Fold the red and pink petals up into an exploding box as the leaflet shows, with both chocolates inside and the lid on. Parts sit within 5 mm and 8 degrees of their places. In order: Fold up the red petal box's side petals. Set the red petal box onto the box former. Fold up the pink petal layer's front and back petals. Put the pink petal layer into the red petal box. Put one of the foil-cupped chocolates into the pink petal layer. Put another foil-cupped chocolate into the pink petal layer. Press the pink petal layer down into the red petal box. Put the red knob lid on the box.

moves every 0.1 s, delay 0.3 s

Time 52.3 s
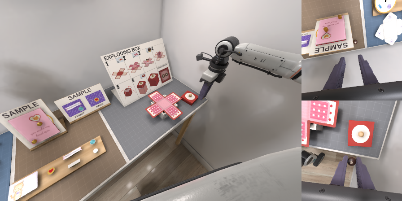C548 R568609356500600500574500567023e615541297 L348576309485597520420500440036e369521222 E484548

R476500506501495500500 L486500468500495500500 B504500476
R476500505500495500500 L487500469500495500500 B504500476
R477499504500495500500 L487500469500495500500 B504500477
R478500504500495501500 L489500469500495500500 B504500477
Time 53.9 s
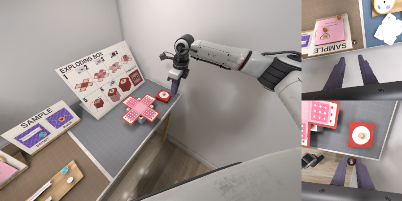C548 R529609361500600500553500585023e588543314 L330577257480597515439500421036e370539183 E484548

R488500501500498500500 L497500483500497500500 B502500490
R489500500500498500500 L497500484500497500500 B502500492
R490500500500498500500 L497501486 B501500493
R491500500500498500500 L498500489500499500500 B501500494
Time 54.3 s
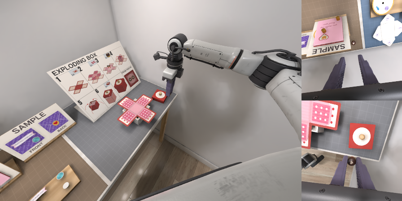C548 R524609361500600500550500586023e584543316 L329576250480597514442500418036e372543179 E484548

R493500500 L499500491500498500500 B501500495
R494500500500499500500 L499500492
R495500500500499500500 L499500494
R496500500500499500500 L499500495
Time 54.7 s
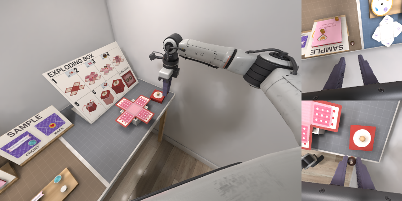C548 R520609361500600500548500588023e581543317 L328576244479597514445500417036e374545177 E484548

R497500501 L500500497500499500500
L500500498
R500500500
L500500500
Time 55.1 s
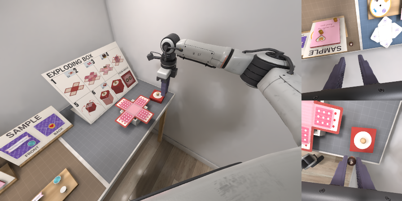C548 R518609362500600500547500588023e579543317 L328576243479597514445500416036e374546176 E484548

hold
hold
hold
L491502506497500496500
L483504513495500492500
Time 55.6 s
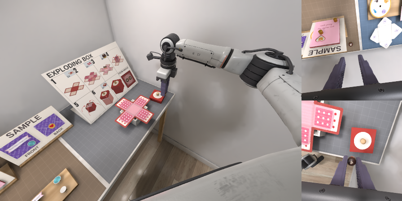C548 R518609362500600500547500588023e579543317 L328576243479597513446500416036e374546176 E484548

L481511516494500490500
L483517513494500491500
L488524508496500494500
L494530504498500497500
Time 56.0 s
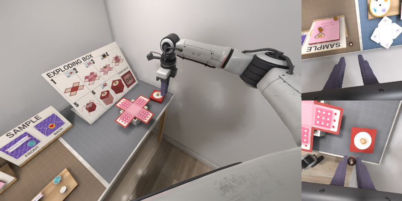C548 R518609362500600500547500588023e579543317 L322579247489599507445500416036e370539185 E484548

L498533502499500498500
L499533501
L499533500500500500500
L500533500
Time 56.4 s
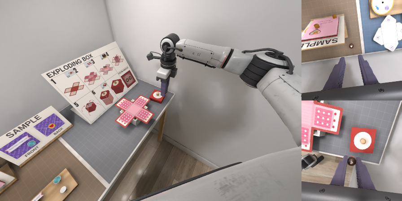C548 R518609362500600500547500588023e579543317 L319593249497600502445500416036e368535190 E484548

L500532500
L500532500500500500500
L500530500
L500527500
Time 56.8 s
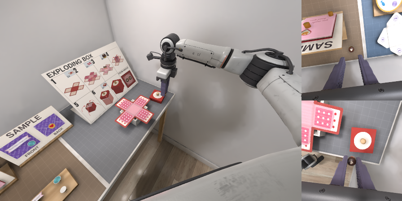C548 R518609362500600500547500588023e579543317 L319605249497600502445500416036e368536190 E484548

L500520500
L500513500
hold
L500501500
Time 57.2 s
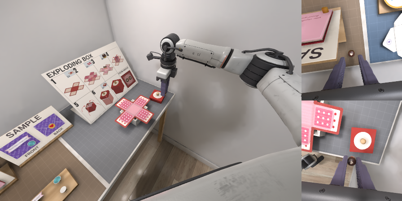C548 R518609362500600500547500588023e579543317 L319617249497600502446500416036e368537191 E484548

hold
hold
L500513500
L500525500500499500500
L500527500
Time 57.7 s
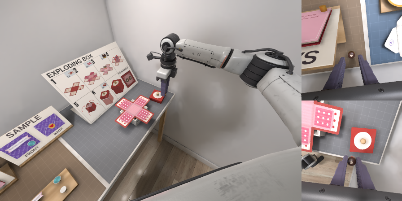C548 R518609362500600500547500588023e579543317 L319619250497600502445500416036e368537191 E484548

L500521500
L500512500
hold
hold
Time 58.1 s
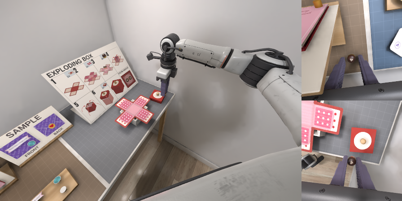C548 R518609362500600500547500588023e579543317 L319629249497600502446500416036e367537195 E484548

L500500500500500500497
L500500500500500500496
hold
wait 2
L500500500500500500497
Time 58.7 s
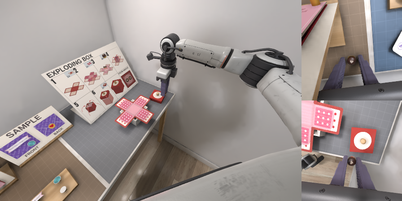C548 R518609362500600500547500588023e579543317 L319630249497600502446500416034e367537195 E484548

hold
L500500500500500500497
hold
L500500500500500500497
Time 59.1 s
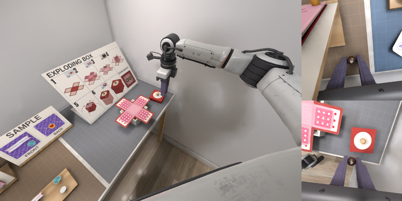C548 R518609362500600500547500588023e579543317 L319630249497600502446500416029e367537195 E484548

hold
L500500500500500500497
hold
hold
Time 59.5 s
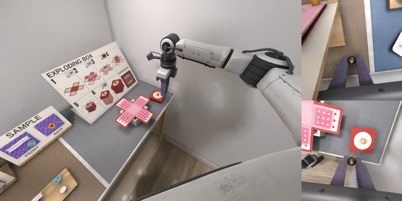C548 R518609362500600500547500588023e579543317 L319630249497600502446500416023e367537195 E484548

L500500500500500500496
L500500500500500500508
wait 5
L500485500
L500469500
L500455500
L500446500
L500440501
L500439500
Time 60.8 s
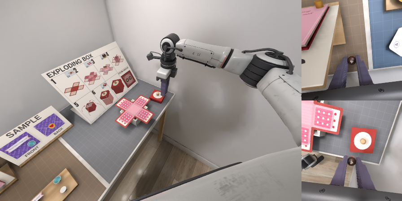C548 R518609362500600500547500588023e579543317 L319618249497600502446500416023e368537191 E484548

L500439500
L502439501
L510443506
L521452512
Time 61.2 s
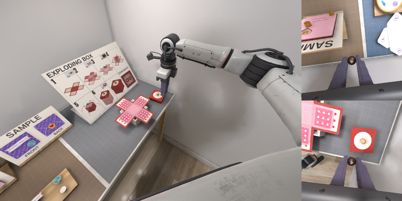C548 R518609362500600500547500588023e579543317 L319591249497600502446500416023e368535191 E484548

L536474520
L548495527
L553508529500498499500
L554512530500497499500
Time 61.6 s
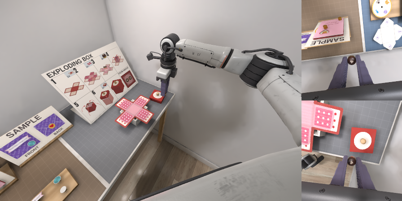C548 R518609362500600500547500588023e579543317 L325572253496600502446500416023e367532194 E484548

L554514530500497499500
Re500500501 L555515530501497498500e499492512
L555515530501497498500
L554513530501496499500
